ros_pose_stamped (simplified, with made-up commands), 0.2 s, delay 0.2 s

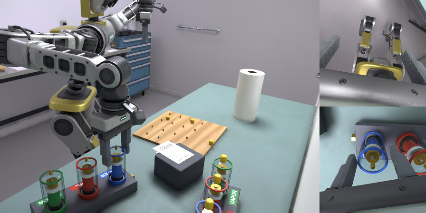R 222 -607 112, 0 0 -100, -55 -83 0, 58. L 255 115 288, 0 0 -100, 0 -100 0, 110. Base. Camera 311 -1145 476, 2 92 -39, 100 0 5
right_pose: {position: {x: 0.2224, y: -0.6070, z: 0.1123}, orientation: {x: -0.957, y: 0.289, z: -0.002, w: 0.001}}
right_gripper: {position: 0.0578}
left_pose: {position: {x: 0.2545, y: 0.1150, z: 0.2875}, orientation: {x: 1.000, y: 0.000, z: 0.000, w: 0.001}}
left_gripper: {position: 0.1100}
base: {forward: 0.0000, left: 0.0000, turn_left: 0.000}

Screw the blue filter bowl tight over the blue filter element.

right_pose: {position: {x: 0.2222, y: -0.6071, z: 0.1121}, orientation: {x: -0.963, y: 0.270, z: -0.001, w: 0.000}}
right_gripper: {position: 0.0388}
left_pose: {position: {x: 0.2545, y: 0.1151, z: 0.2872}, orientation: {x: 1.000, y: 0.000, z: 0.000, w: 0.000}}
